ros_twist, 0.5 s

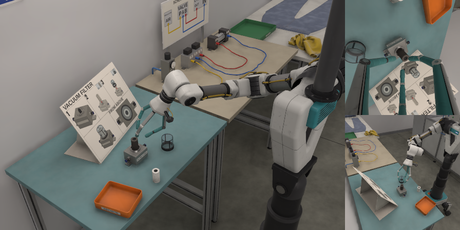R 615 133 135, 41 36 -84, 58 61 54, 43, tips 0 -28 199, 23 13 199, -25 14 199. Camera -332 882 1079, 58 -57 -58, -72 -70 -3

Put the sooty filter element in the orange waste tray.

twist: {linear: {x: 0.012, y: 0.024, z: -0.078}, angular: {x: 0.09, y: -0.03, z: -0.08}}
gripper: {position: 0.036}
thumb: {thumb_x: 0.000, thumb_y: 0.012, thumb_z: 0.000}
index: {index_x: -0.011, index_y: -0.004, index_z: 0.000}
middle: {middle_x: 0.011, middle_y: -0.007, middle_z: 0.000}
